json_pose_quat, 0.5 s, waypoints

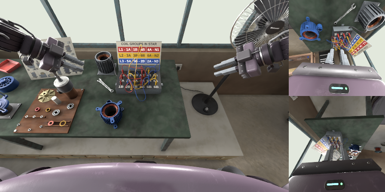R 507 -285 249, 29 61 -74, -95 10 -29, 23. L 508 286 251, 28 -60 -75, 96 10 28, 20. Base. Head 2 55. Camera 127 3 589, 58 2 -82, 4 -100 0
{"right": {"position": [0.507, -0.285, 0.249], "rotation": [0.341, -0.658, 0.660, 0.123], "gripper": 0.023}, "left": {"position": [0.508, 0.286, 0.251], "rotation": [0.334, 0.658, 0.663, -0.122], "gripper": 0.020}, "base": [0.000, 0.000, 0.000], "head": [0.036, 0.953]}

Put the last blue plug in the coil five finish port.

{"done": true}
